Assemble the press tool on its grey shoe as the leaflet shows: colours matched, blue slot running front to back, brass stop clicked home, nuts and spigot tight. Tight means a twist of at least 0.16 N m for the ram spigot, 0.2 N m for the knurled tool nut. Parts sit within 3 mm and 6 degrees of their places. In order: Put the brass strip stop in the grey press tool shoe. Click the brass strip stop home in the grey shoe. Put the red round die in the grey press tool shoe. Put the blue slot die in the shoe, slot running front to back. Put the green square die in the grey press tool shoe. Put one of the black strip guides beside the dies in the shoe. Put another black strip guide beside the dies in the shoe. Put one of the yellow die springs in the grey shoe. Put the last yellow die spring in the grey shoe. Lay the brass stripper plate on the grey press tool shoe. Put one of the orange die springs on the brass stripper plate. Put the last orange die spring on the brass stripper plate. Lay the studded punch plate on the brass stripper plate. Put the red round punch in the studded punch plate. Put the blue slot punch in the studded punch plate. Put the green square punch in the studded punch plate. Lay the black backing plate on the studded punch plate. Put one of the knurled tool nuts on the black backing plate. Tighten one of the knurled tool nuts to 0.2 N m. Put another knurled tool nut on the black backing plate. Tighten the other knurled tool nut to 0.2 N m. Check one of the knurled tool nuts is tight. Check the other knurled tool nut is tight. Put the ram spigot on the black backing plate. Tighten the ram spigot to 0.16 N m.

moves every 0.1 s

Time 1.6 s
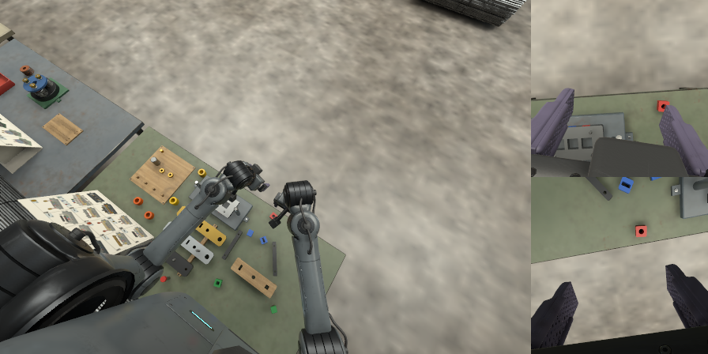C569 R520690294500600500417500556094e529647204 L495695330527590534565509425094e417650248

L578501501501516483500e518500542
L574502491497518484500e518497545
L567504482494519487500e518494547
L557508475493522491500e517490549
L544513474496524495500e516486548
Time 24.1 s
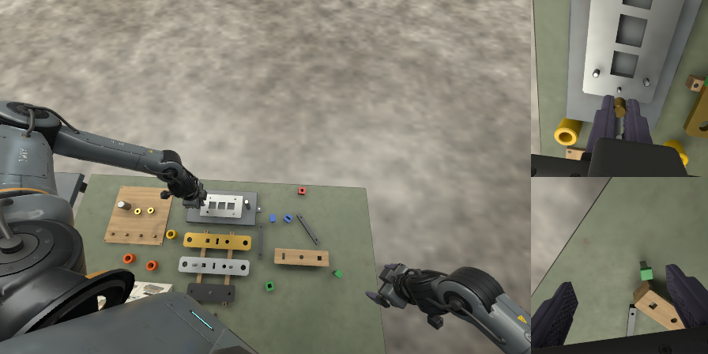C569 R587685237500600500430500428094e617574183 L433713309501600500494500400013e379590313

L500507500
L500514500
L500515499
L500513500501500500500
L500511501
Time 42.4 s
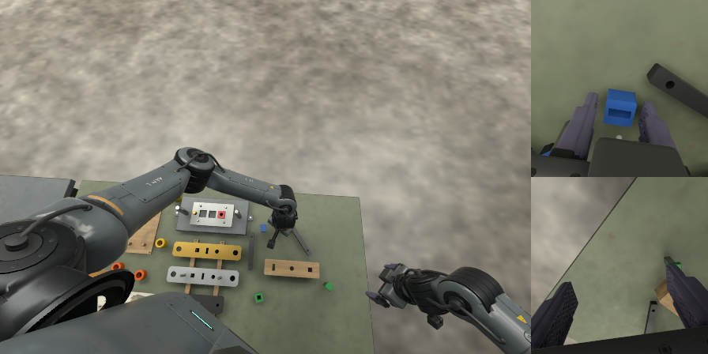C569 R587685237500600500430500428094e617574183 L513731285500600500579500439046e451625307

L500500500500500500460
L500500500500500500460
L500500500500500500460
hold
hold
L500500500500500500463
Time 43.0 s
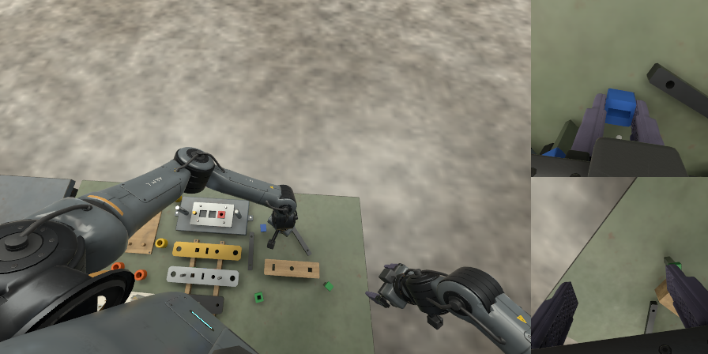C569 R587685237500600500430500428094e617574183 L513731285500600500579500439030e451625307

hold
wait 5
L500485500500503500500
L499468500500507500500
L495458502500511500500
L487458501500515500500e489480520
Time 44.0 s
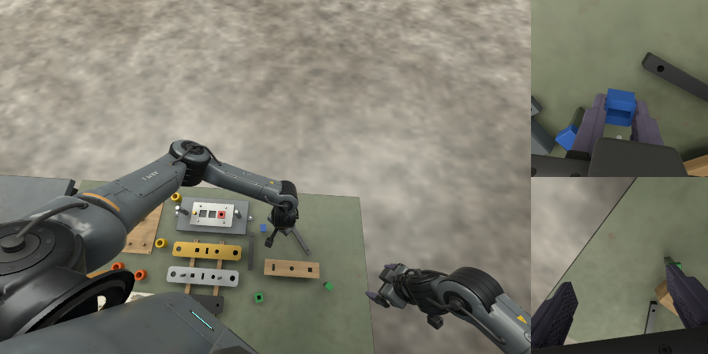C569 R587685237500600501430500428094e617574183 L512719285501600500572500431030e448621311

L471470500500517500500e477482520
L455485499500517500500e464487516
L447494496500516501500
L447497495500515501500
L449496494499516500500
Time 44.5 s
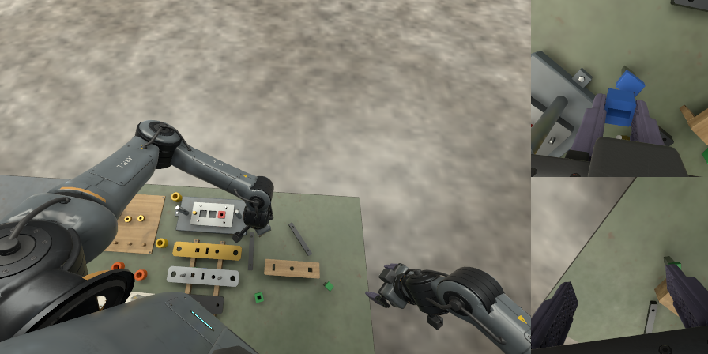C569 R587685237500600500430500428094e617574183 L489710284501600501548500412030e429613320

L448494494499516500500
L447496497500515500500
L448501502500516500500e453481500
L450508508500516500500
L453513516500516500500
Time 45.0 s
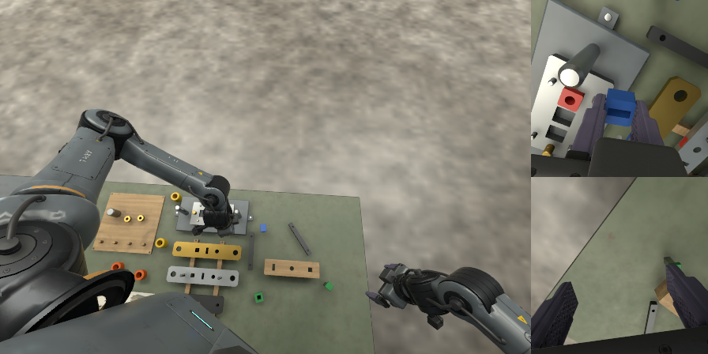C569 R587685237500600500430500428094e617574183 L461710285501600500519500402030e403604320

L456515523500516500500
L461514528500515500500
L470511528500513500500
L480508523500510500500
L491504513e497494501
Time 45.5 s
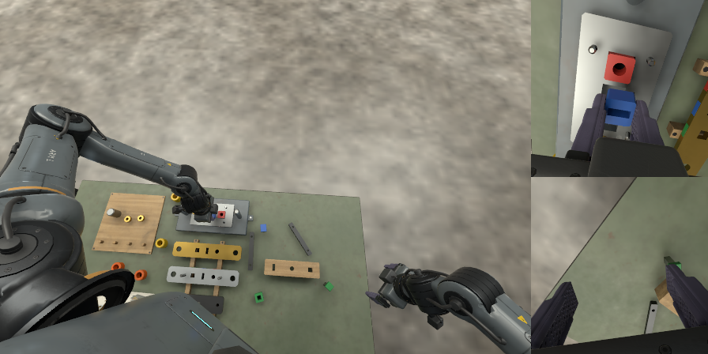C569 R587685237500600500430500428094e617574183 L442717298501600499494500400030e388596316

hold
hold
hold
L500506499
L500512499
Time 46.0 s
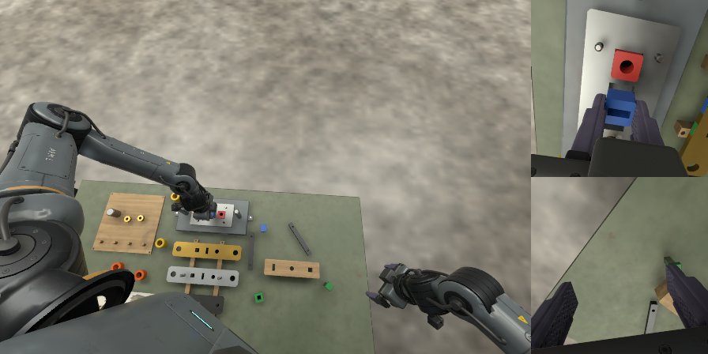C569 R587684237500600500430500428094e617574183 L442718299500600500493500400030e389596317

L500511499
L500507500
hold
hold
hold
L498502501
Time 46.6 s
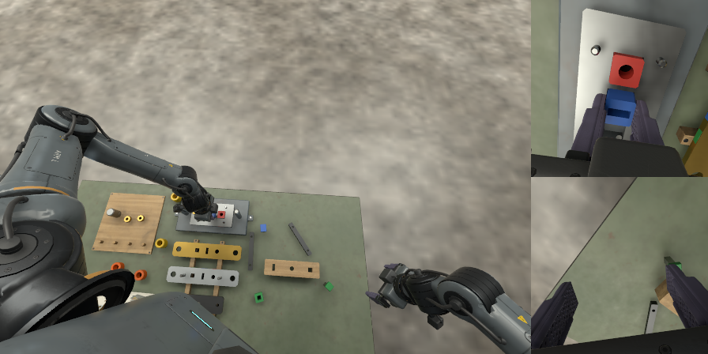C569 R587685237500600500430500428094e617574183 L442721298501600500493500400030e390598317

L497501502
hold
hold
L499500501
L500501500
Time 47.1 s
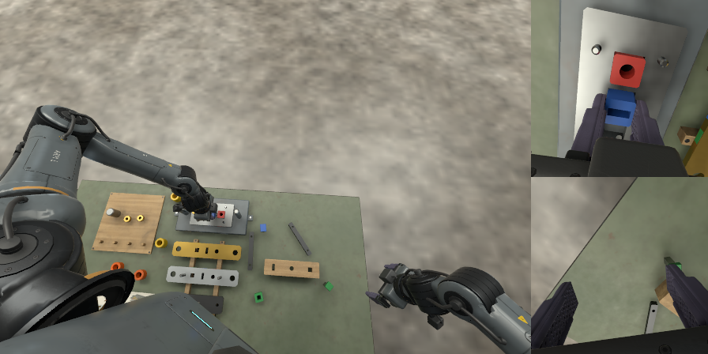C569 R587684237500600500430500428094e617574183 L442722299501600499493499400030e389598317

hold
hold
hold
L500504500
L500509500500501500510
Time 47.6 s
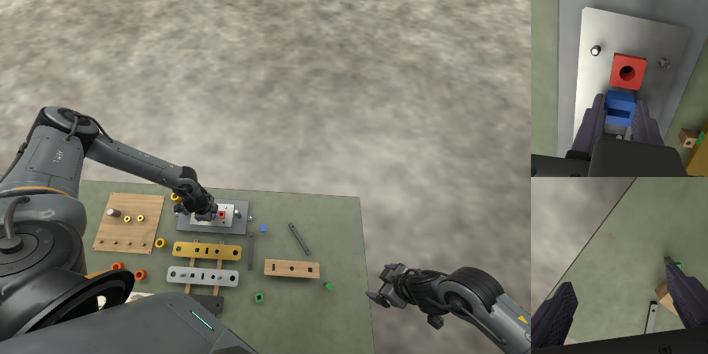C569 R587684237500600500430500428094e617574183 L442723299501600500493500400030e390599317

L500507500500501500505
hold
hold
L500500499
hold
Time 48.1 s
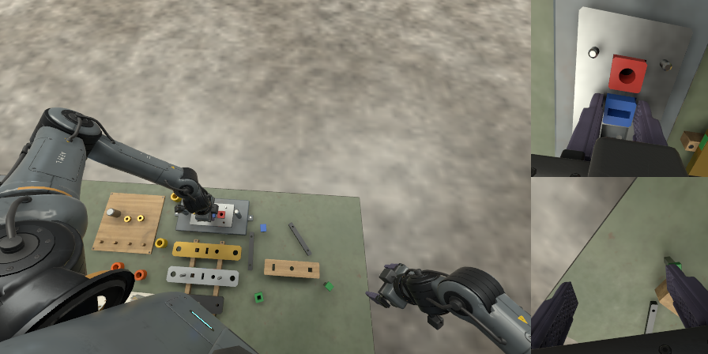C569 R587684237500600500430500428094e617574183 L442725299501600500492500400035e391600317

L500497500
L500484499500499500500
L503471496500497500511
L511470484500495500500
L521477469500493500500e511503505
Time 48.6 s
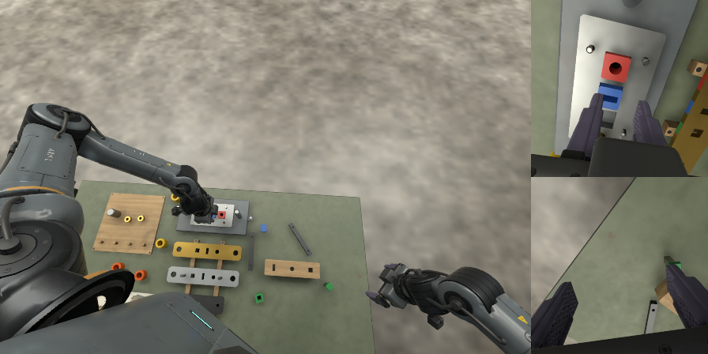C569 R586685237500600501430500428094e617574183 L445713294501600500498500400035e388596316

L528490458500492500500
L531501455500493500500
L530506453500494501500
L530506453500494501500
L531506454500494500500e545535492
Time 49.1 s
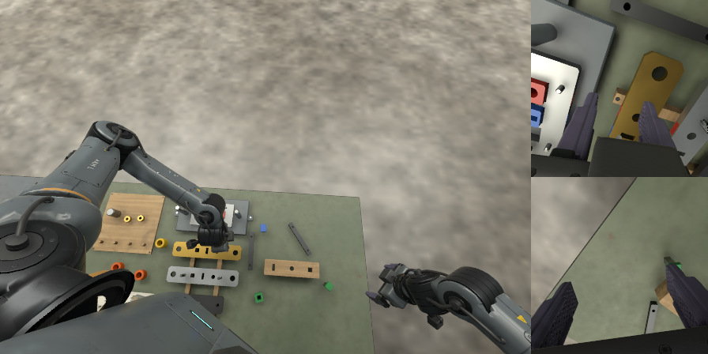C569 R587685237500600500430500428094e617574183 L461714269500600500511500401046e406611317

L530506455500494500500e545534487
L528505459500494500500e541533482
L526504461500494500500e537530479
L524504462500495500500e535528476
L525505462500495500500e534526472
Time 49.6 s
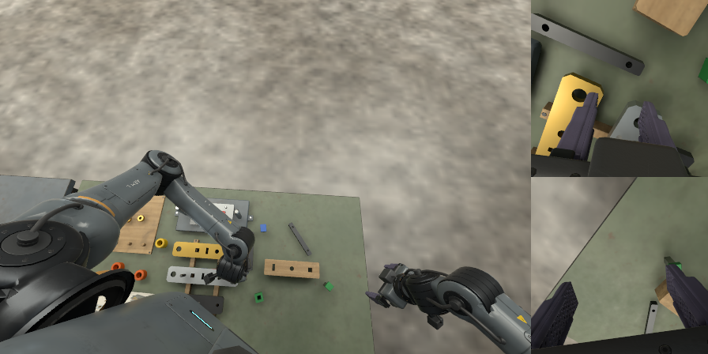C569 R587685237500600500430500428094e617574183 L476717246501600500521500402046e428628307

L524505462500495500500e532524470
L525504463500495500500e531521468
L524504463500495500500e530519466
L524504463500495500500e528516466
L521504467500495500500e524512469
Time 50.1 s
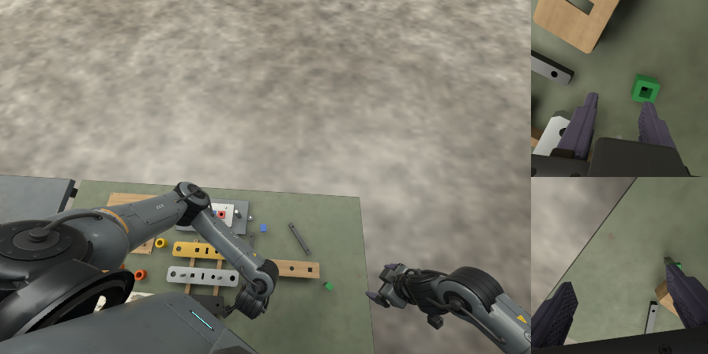C569 R587685237500600500430500428094e617574183 L489719226500600500531500405046e445640289

L516503475500496500500
L509502486
hold
hold
hold
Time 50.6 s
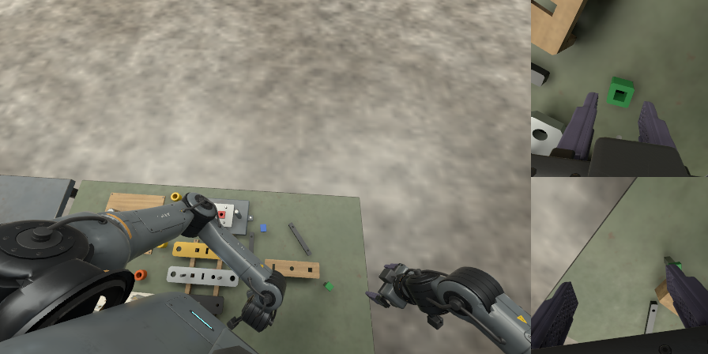C569 R587685237500600500430500428094e617574183 L493720221500600500533500406046e450642282

L499512499500505500500
L498523498500510500500
L498525499500508500500
L499520500
L500511500
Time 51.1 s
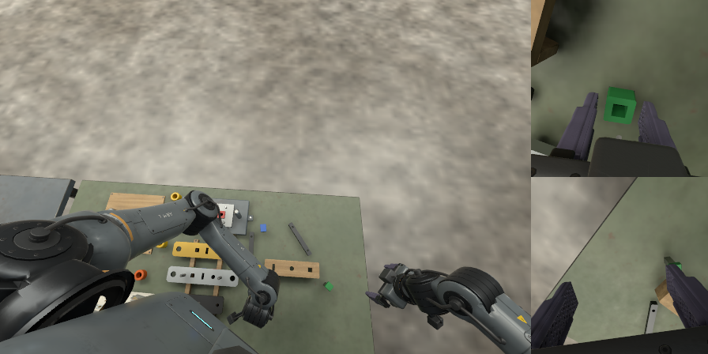C569 R587685237500600500430500428094e617574183 L492731220500600500524500403046e451641283

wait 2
L500500500500500500460
L500500500500500500460
L500500500500500500460
hold
L500500500500500500460
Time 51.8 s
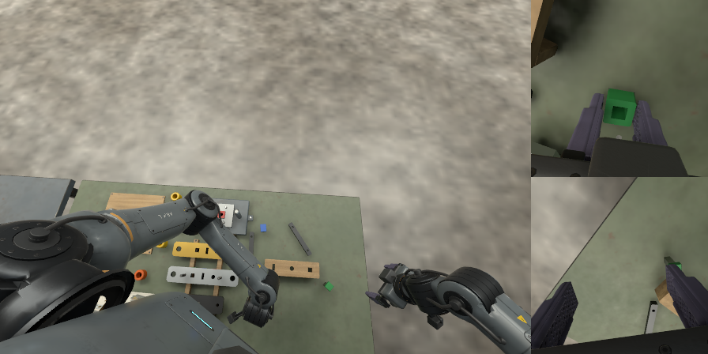C569 R587685237500600500430500428094e617574183 L492731220500600500524500403030e451641283

L500500500500500500470
hold
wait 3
L496493509e497496510
L492485520500502500500
L487482533500504500500
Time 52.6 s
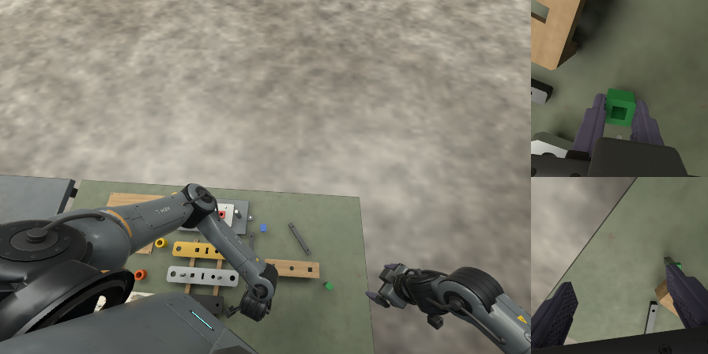C569 R587685237500600501430500428094e617574183 L490727226500600500522500402030e449639287

L482483540500504500500
L478483543500504500500e476481536
L476483542500504501500e474478536
L474488541500504501500e469476533
L471493540500505500500e464474530
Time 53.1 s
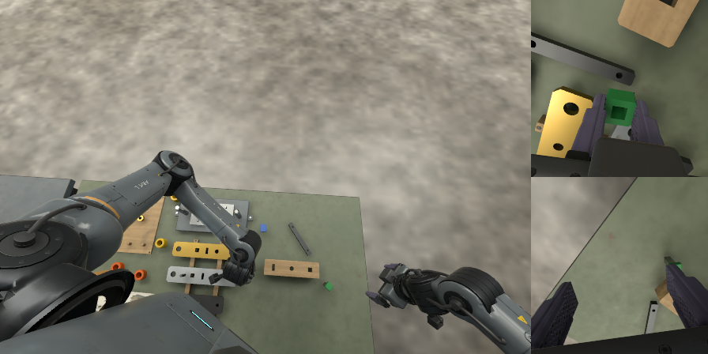C569 R587685237500600501430500428094e617574183 L478719247500600500515500401030e435629306

L468497539500505500500e460472527
L467499539500504500500e458470523
L467500538500504500500e457469518
L466499537500505500500e457469514
L465498537500505500500e457468510
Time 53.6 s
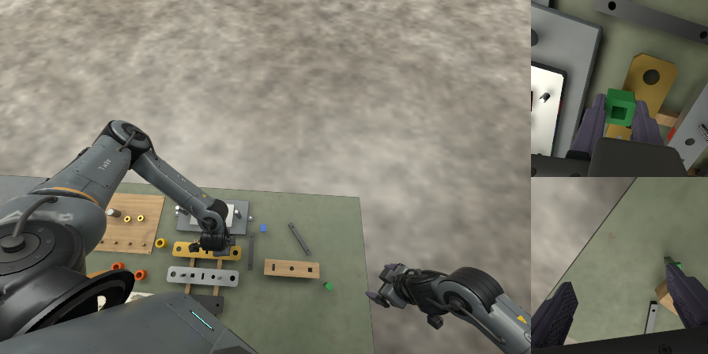C569 R587685237500600501430500428094e617574183 L458718270500600500505500400030e412612318

L464497537500504500500e458468506
L464495536500504500500e459468501
L465494536500504500500e461469497
L466495537500504500500e464470495
L467497537500505500500e469475493
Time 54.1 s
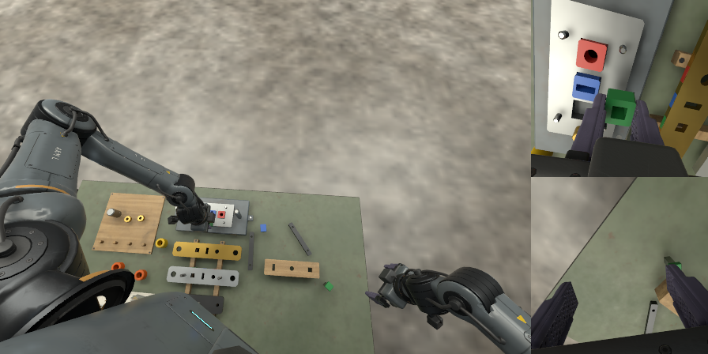C569 R587685237500600501430500428094e617574183 L439716290500600500497499400030e390595318

L472502532500504500500e478483493
L479507526501503500500e487490495
L489505514
hold
L500500500
hold
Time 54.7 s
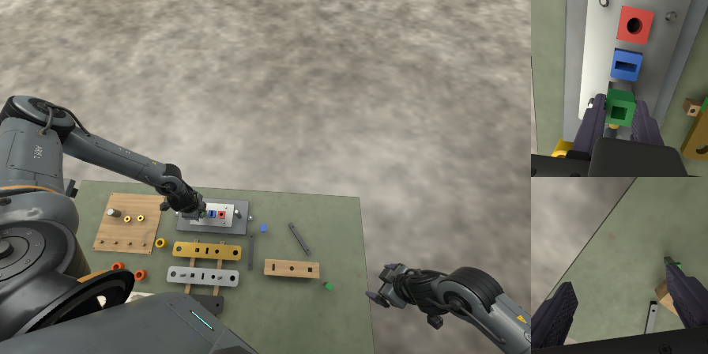C569 R587685237500600500430500428094e617574183 L432718299500600500493500400030e384590316

L500501500
L500506500
L501511500499500499500
L501511500
L500507500
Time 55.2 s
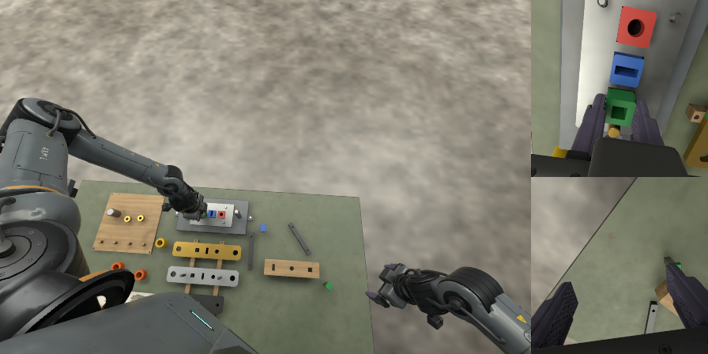C569 R587685237500600500430500428094e617574183 L432722299501600499493500400030e385592316

L500503500
hold
hold
hold
L500504500
L500509500500500500510
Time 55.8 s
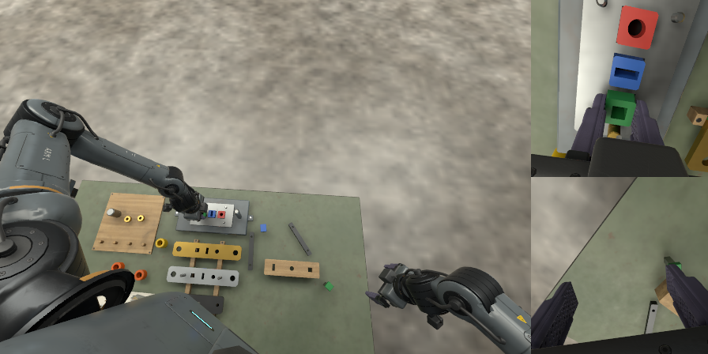C569 R587685237500600500430500428094e617574183 L432723299501600500493500400030e386593316

L500507500500500500505
hold
hold
L500498500
L501486500500502500500
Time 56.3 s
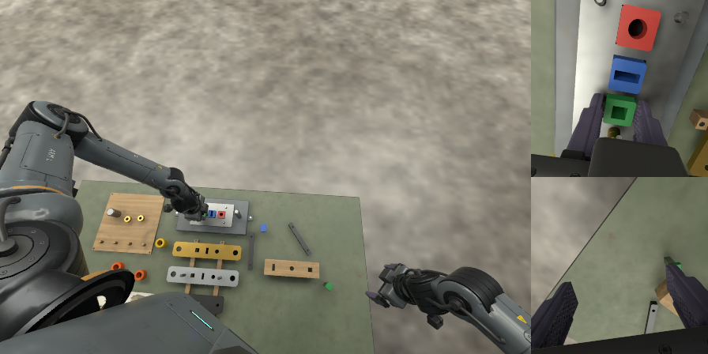C569 R587685237500600500430500428094e617574183 L432725299501600499493500400035e387594316

L504474498500505500500
L517477488500509500500
L533486478500512500500e523507512
L544494473500513500500
L546498475500512501500
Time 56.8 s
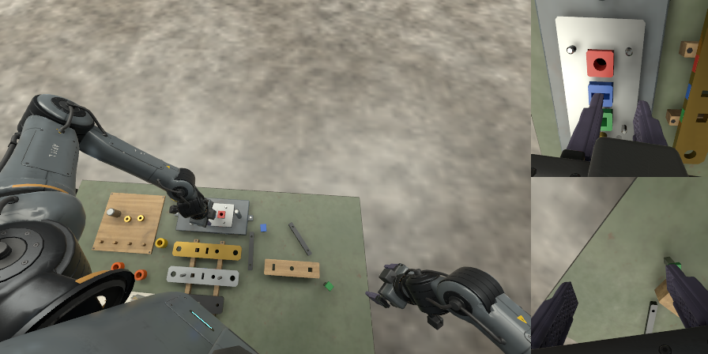C569 R587685237500600500430500428094e617574183 L445715291501600500476500403035e393594320

L545500475500512501500
L547500477500512500500
L548500479500512500500e555519506
L549500482500512500500e558516503
L550500485500512500500e556513499
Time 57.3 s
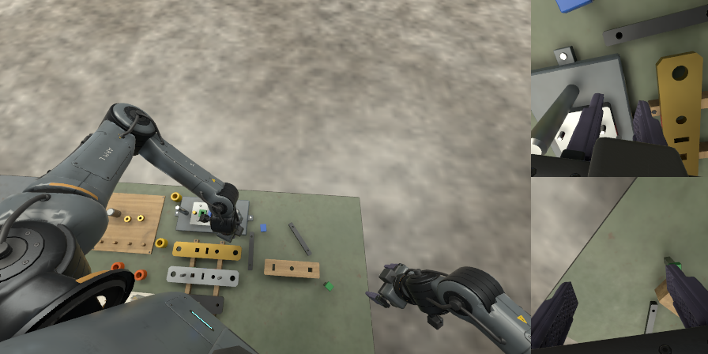C569 R587685237500600500430500428094e617574183 L470715279500600500454500411035e422606324

L550499487500512500500
L551498489500513500500
L551499491500512500500
L552502494500512500500
L552505496500512500500e549501485
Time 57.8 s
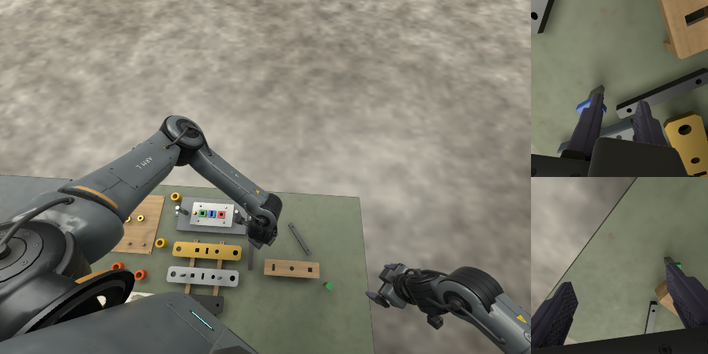C569 R587685237500600500430500428094e617574183 L496715274500600500437500423035e449611319

L551509499500512500500
L550512501500512500500
L549512502500513500500
L549510504500512500500
L541508505500509500500
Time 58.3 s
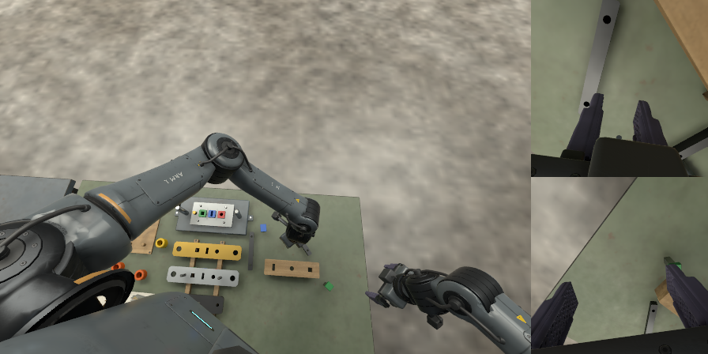C569 R587685237500600500430500428094e617574183 L526721274499600499419499441035e473611307

L530505504500507499500
L515502502
hold
hold
hold
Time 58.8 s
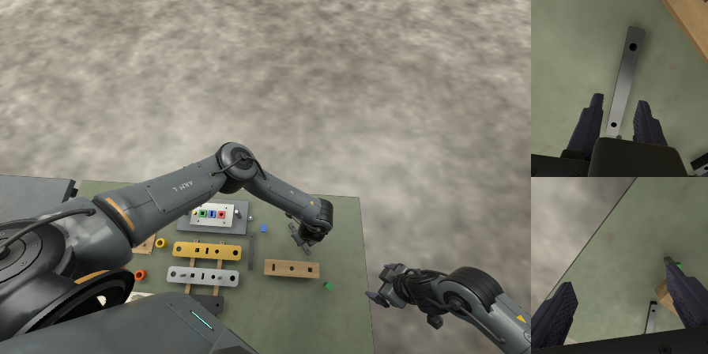C569 R587685237500600500430500428094e617574183 L534722275500600499415500447035e479611302

L500512498501502500500
L500523496501503500500
L500525495
L500520498
L500511501
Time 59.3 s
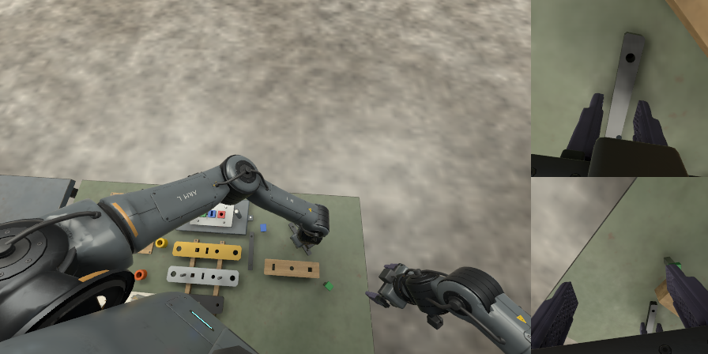C569 R587685237500600500430500428094e617574183 L534732274500600500414500449035e480616296

L500503500
hold
L500500501500500500465
hold
hold
hold
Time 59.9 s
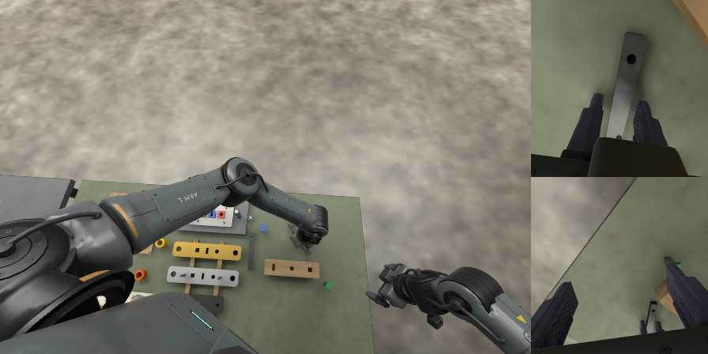C569 R587685237500600500430500428094e617574183 L534733274500600500414500449035e480617295

hold
hold
hold
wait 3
L494493508500497500500e495494512
L486487518500494500500e486490524
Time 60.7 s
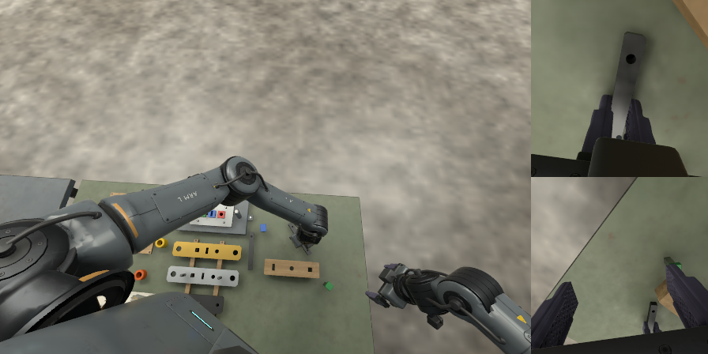C569 R587685237500600500430500428094e617574183 L533732275500600500415500447018e479616297

L476488531500490500500e475491531
L468493537500487500500e467493532
L463495538500486500500
L461495536500486500500
L459491533500486500500
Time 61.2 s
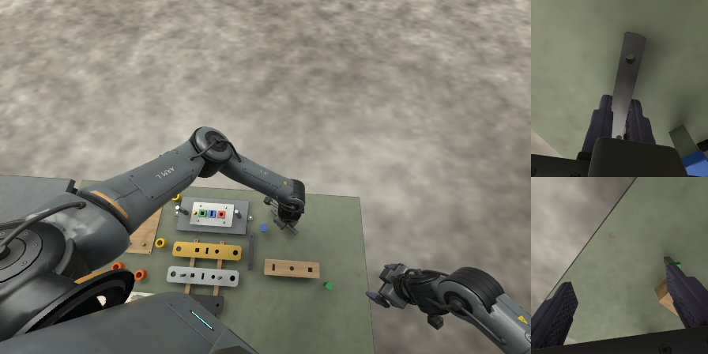C569 R587685237500600501430500428094e617574183 L516727294500600500430501429018e461611314

L457487530499487500500
L455486526499487500500e455486521
L453487523500486501500e455485517
L452489518500486501500e453487513
L450492514500486500500e450489509
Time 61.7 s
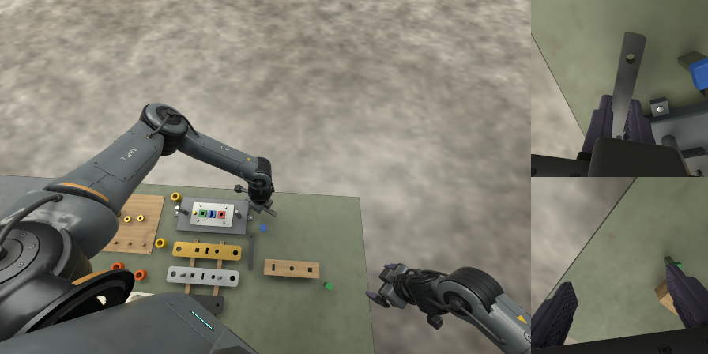C569 R587685237500600501430500428094e617574183 L491721307500600500450500413018e435605325

L448493510500486500500e449488505
L447493507500486500500e449487501
L447492502500487500500
L447491498500487500500
L447493494500486500500
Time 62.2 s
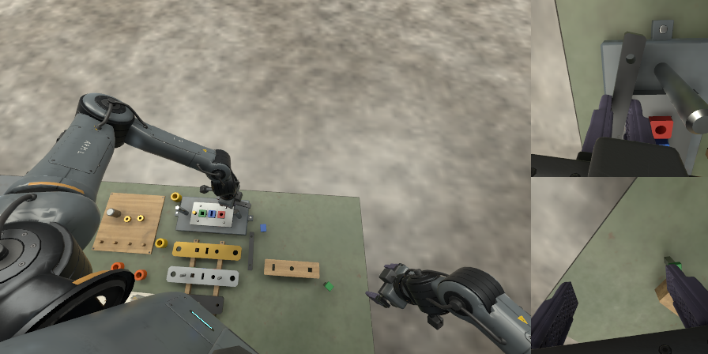C569 R587685237500600500430500428094e617574183 L462717310500600500475500403018e406598324

L449496492500486500500
L458499491499489500500
L470501493500492500500
L485501497
L495499500
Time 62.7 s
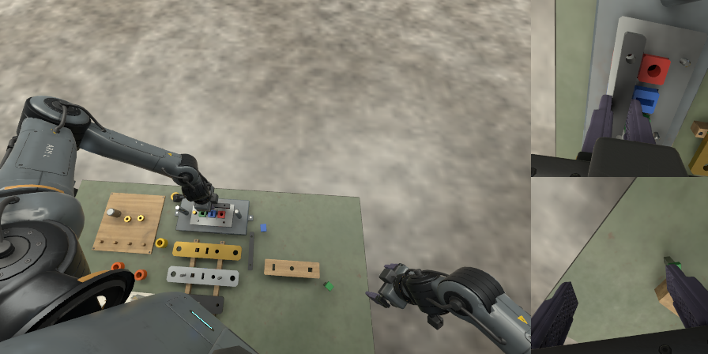C569 R587685237500600500430500428094e617574183 L442716307500600500493500400018e389593318

hold
hold
L500506500499500500500
L500511500
L500510500500500499500e505504501
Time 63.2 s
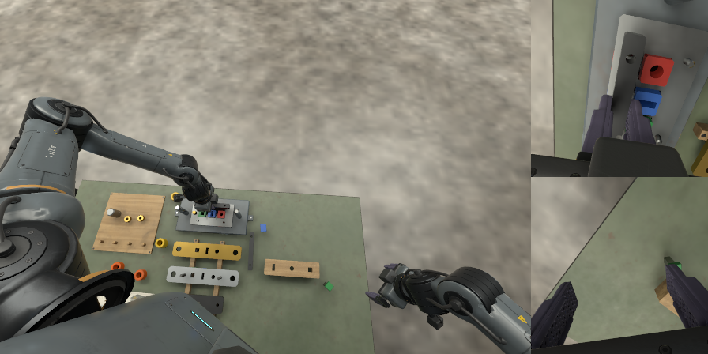C569 R587685237500600500430500428094e617574183 L442719307500600499493499400018e390594318

L500507500
L500507500
L500507500
L500504500
hold
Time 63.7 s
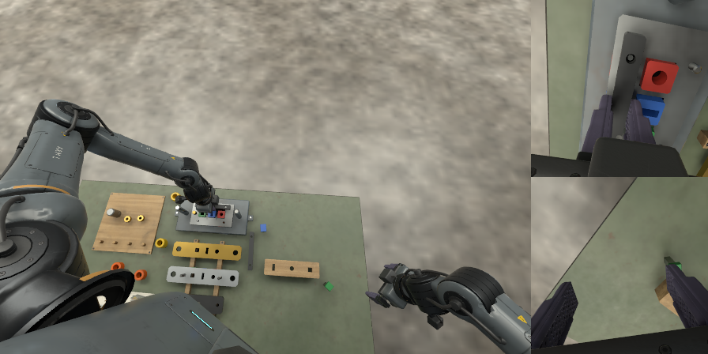C569 R587685237500600500430500428094e617574183 L442722307501600499493499400018e392596319

hold
L500502500500500500510
L500502500500500500505
hold
hold
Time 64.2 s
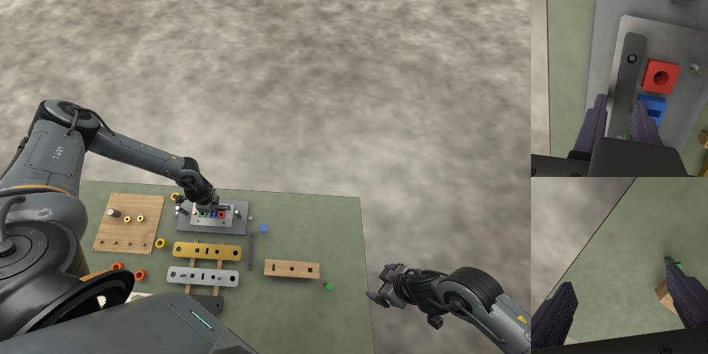C569 R587685237500600500430500428094e617574183 L442722307501600499493499400027e392596319

hold
hold
hold
hold
L500500500
L502490501501503500500
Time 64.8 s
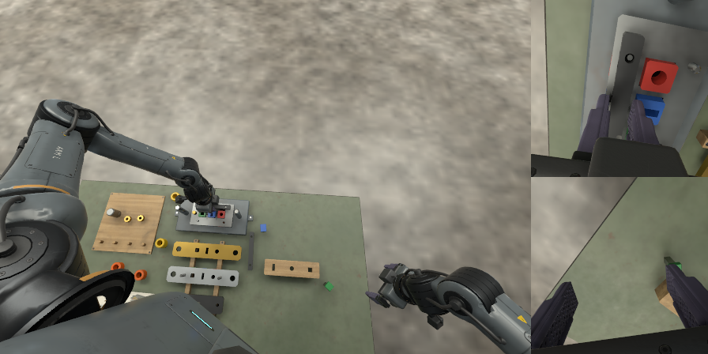C569 R587685237500600500430500428094e617574183 L442722307501600499492499400023e392596319

L506477500501506500511
L513470500500511500500
L520469499500516500500
L527471499500518500500e514490511
L530473498500518500500
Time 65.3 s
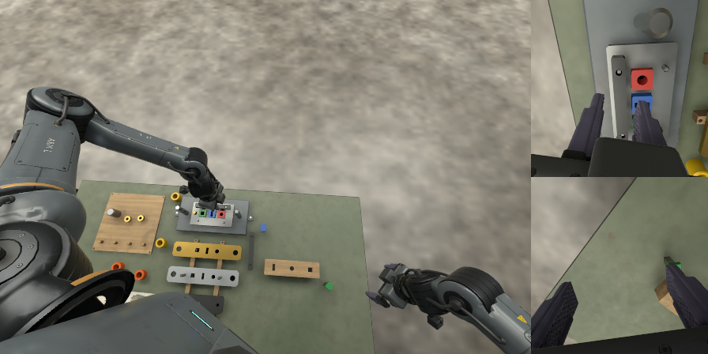C569 R587685237500600500430500428094e617574183 L453706306501600500466500406034e393590322

L532477499500517501500
L534482498500517501500
L538488498500518500500
L539494498500518500500
L540499498500517500500e544504509
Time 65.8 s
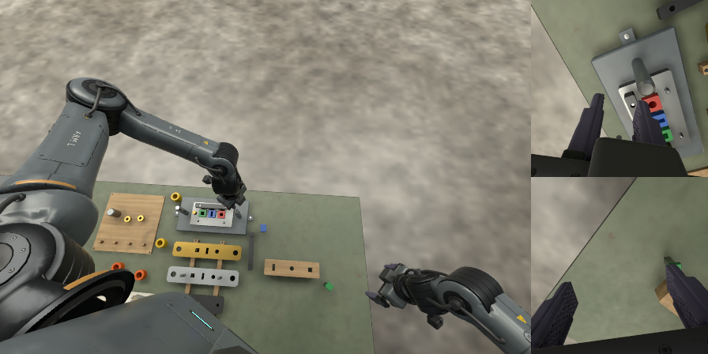C569 R587685237500600500430500428094e617574183 L473699305500600500437500422034e410591328

L540503498500517500500
L539509498500518500500
L537514498500518500500
L536516498500517500500
L536517499500517500500
